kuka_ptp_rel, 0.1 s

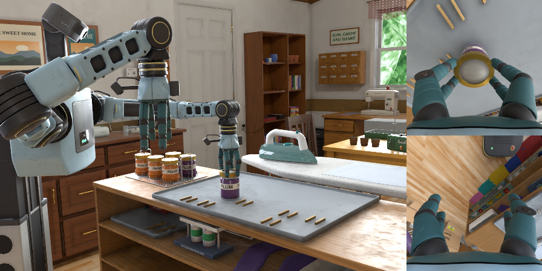R joints 130 76 -99 114 -68 113 132, 367 -332 315, 0 0 -100, 0 100 0, 112, tips 19 -66 131, 19 66 131, -19 66 131, -19 -66 131. L joints 81 41 -80 80 83 -92 -41, 552 228 108, 0 0 -100, -20 98 0, 55, tips 19 35 130, 19 -36 131, -19 -36 131, -19 35 131. Torso joints 701. Base. Camera 473 -1216 445, -1 99 -14, 100 0 -4

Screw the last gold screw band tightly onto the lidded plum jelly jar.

L: PTP_REL {A1 -0.08, A2 -0.03, A3 0.10, A4 -0.08, A5 0.00, A6 -0.02, A7 -11.89}
L: GRIP(40.2)
